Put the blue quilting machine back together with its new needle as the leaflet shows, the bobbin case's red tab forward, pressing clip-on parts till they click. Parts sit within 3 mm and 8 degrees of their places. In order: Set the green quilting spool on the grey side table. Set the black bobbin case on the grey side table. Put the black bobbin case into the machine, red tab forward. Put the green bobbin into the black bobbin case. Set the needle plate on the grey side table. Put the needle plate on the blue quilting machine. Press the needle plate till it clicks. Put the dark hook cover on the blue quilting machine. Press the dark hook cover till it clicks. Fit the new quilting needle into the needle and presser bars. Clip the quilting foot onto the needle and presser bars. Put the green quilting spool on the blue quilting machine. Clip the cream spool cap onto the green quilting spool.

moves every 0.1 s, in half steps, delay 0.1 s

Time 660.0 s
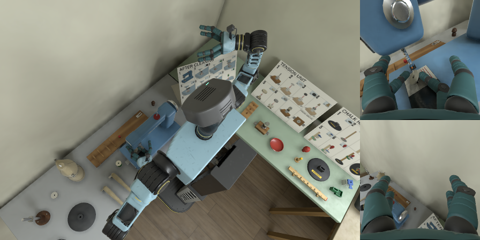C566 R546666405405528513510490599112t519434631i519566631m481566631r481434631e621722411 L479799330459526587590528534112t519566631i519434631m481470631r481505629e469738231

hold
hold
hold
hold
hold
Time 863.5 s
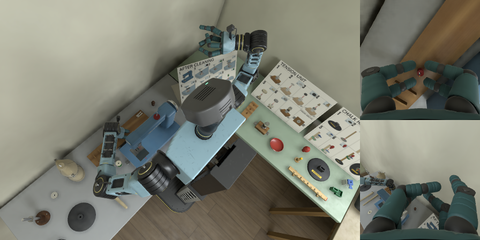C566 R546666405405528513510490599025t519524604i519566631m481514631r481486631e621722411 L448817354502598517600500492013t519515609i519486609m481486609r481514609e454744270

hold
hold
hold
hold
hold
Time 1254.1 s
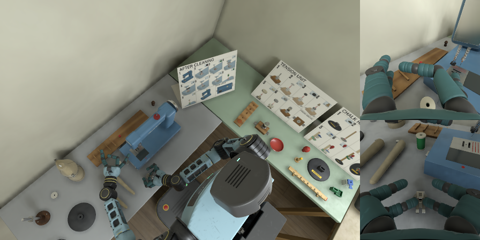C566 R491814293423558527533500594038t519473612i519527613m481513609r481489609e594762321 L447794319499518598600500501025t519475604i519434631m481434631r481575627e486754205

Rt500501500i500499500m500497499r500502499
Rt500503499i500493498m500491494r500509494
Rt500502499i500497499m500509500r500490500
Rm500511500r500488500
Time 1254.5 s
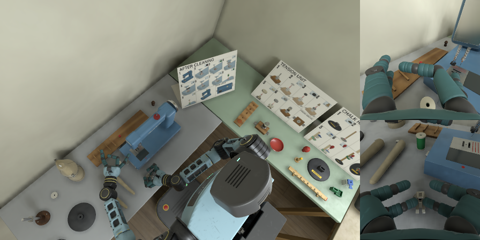C566 R491814293423558527533500594030t519477610i519523610m481512609r481489609e594762321 L447794319499518598600500501025t519475604i519434631m481434631r481575627e486754205

Rm500512499r500487500
Rm500505500r500495500
Rm500499500r500501500
hold
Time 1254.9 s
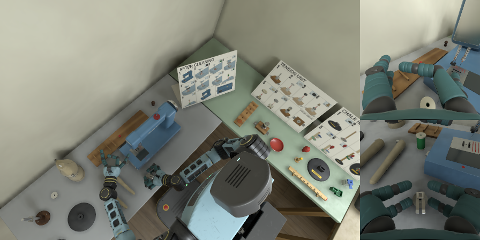C566 R491814293423558527533500594024t519480609i519520609m481522609r481477609e594762321 L447794319499518598600500501025t519475604i519434631m481434631r481575627e486754205

hold
hold
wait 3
R503488501
R503476501
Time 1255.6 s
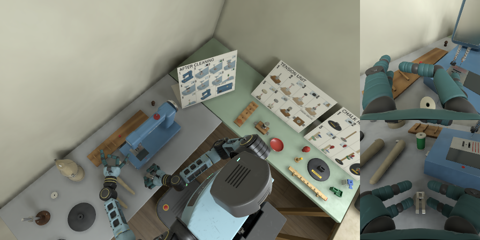C566 R491814293423558527533500594024t519480609i519520609m481520609r481480609e594762321 L447794319499518598600500501025t519475604i519434631m481434631r481575627e486754205

R503468501
R502468499
R502476499
hold
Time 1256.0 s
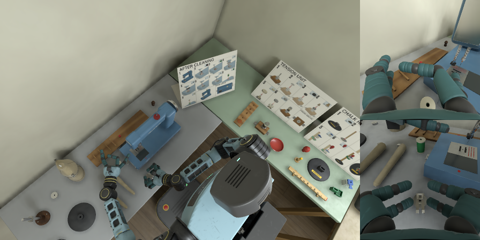C566 R491810293423558526533500594024t519480609i519520609m481520609r481480609e595761322 L447794319499518598600500501025t519475604i519434631m481434631r481575627e486754205

hold
hold
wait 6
Rt500499502i500501502m500502502r500499502
Rt500491512i500510512m500510512r500490512
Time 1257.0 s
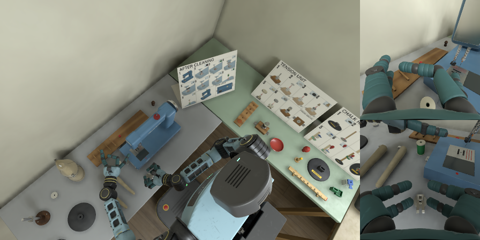C566 R491808293423558527533500594025t519479609i519520609m481520609r481480609e595761322 L447794319499518598600500501025t519475604i519434631m481434631r481575627e486754205

Rt500476520i500527521m500527521r500473521
Rt500461519i500537520m500537520r500463520
Rt500466511i500533513m500533513r500467513
Rt500480503i500525503m500525503r500475503
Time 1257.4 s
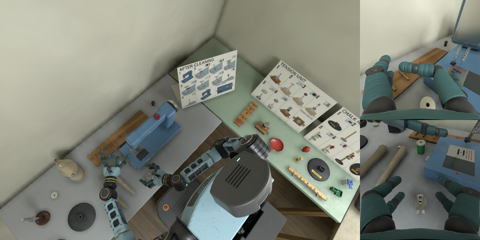C566 R491808293423558527533500594094t519443632i519553631m481553631r481447631e595761322 L447794319499518598600500501025t519475604i519434631m481434631r481575627e486754205

Rt500491500
Rt500496499
hold
R506498500502500504500t500511500i500489500m500489500r500511500
R511498495505500513500t500512500i500488500m500488500r500513500
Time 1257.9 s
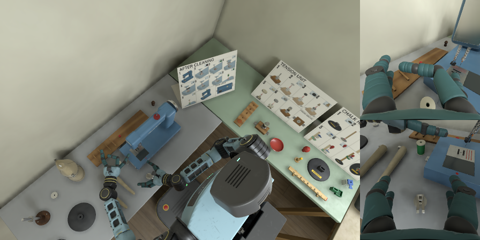C566 R491808293423558527533500594112t519434631i519566631m481566631r481434631e595761322 L447794319499518598600500501025t519475604i519434631m481434631r481575627e486754205

R519496492508500520500t500511500i500489500m500488500r500512500
R522496491509498527500t500510499i500490499m500489499r500511499
R520494492508498525500t500511500i500489500m500489500r500511500
Rt500511500i500489500m500489500r500512500
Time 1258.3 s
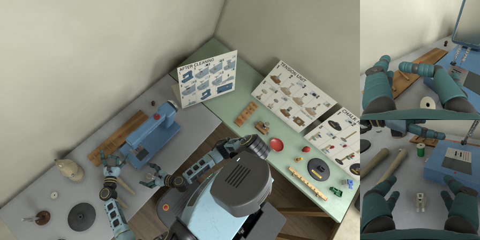C566 R493808293419551528533500594089t519448631i519553631m481552631r481448631e598762321 L447794319499518598600500501025t519475604i519434631m481434631r481575627e486754205

Rt500512500i500488500m500488500r500512500
R504498498t500512500i500489500m500488500r500512500
Rt500512500i500489500m500488500r500512500
Rt500512500i500488500m500488500r500512500
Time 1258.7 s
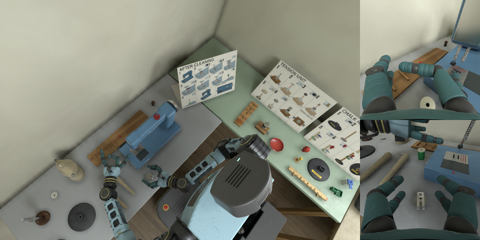C566 R494807292415544529532500595061t519463631i519540631m481539631r481462631e599762321 L447794319499518598600500501025t519475604i519434631m481434631r481575627e486754205

Rt500512500i500488500m500488500r500512500
Rt500505500i500488500m500489500r500511500
Rt500506500i500494500m500494500r500505500
Rt500503500i500494500m500495500r500504500
